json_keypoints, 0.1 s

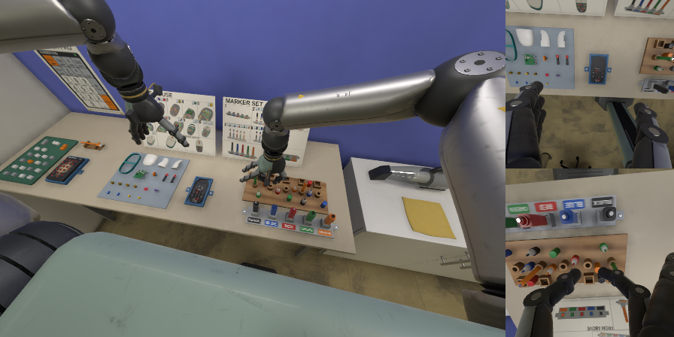R 475 26 156, 0 -1 -100, -4 100 -1, 24, tips 0 -22 145, 23 102 129, 0 20 146, -23 102 129. L 447 378 329, 0 0 -100, 0 -100 0, 126, tips 0 76 145, 23 -74 147, 0 -74 147, -23 -74 147. Base. Camera 127 18 709, 57 12 -81, 21 -98 0
{"right": {"points": [475.1, 26.8, 275.8, 475.5, 4.0, 156.0, 473.6, 47.8, 155.7], "thumb": [0.0, -21.6, 144.8], "index": [23.0, 102.3, 129.5], "middle": [0.0, 20.0, 146.5], "ring": [-23.0, 102.1, 129.1]}, "left": {"points": [447.0, 377.9, 448.7, 447.1, 305.4, 328.4, 447.2, 451.5, 329.1], "thumb": [0.0, 75.7, 144.9], "index": [23.0, -74.0, 146.6], "middle": [0.0, -74.0, 146.6], "ring": [-23.0, -74.0, 146.6]}, "base": [0.0, 0.0, 0.000]}

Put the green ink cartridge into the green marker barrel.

{"right": {"points": [501.1, 65.7, 272.1, 502.2, 43.2, 152.1, 500.3, 87.3, 152.0], "thumb": [0.0, -22.2, 144.8], "index": [23.0, 101.6, 129.8], "middle": [0.0, 20.4, 146.5], "ring": [-23.0, 101.7, 129.8]}, "left": {"points": [446.6, 378.0, 449.0, 446.8, 305.3, 328.7, 446.8, 451.4, 329.2]}, "base": [0.0, 0.1, 0.000]}
